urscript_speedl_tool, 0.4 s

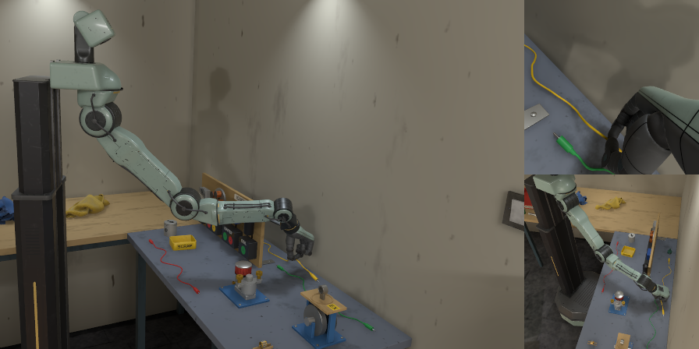R 184 775 1786, -1 100 0, 72 1 69, 0, tips 22 48 130, 25 63 131, 8 52 79, -13 50 71. Base. Camera 830, 2 24 97, 100 -7 0

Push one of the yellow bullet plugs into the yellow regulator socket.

speedl(in_tool([-0.010, 0.001, -0.071, -0.16, -0.10, -0.02]), a=5)
rq_move(255)
set_thumb([0.002, 0.013, -0.005])
set_index([0.002, -0.009, -0.005])
set_middle([0.000, 0.003, -0.004])
set_ring([0.000, 0.006, -0.005])
set_base([0.000, 0.000, 0.000])
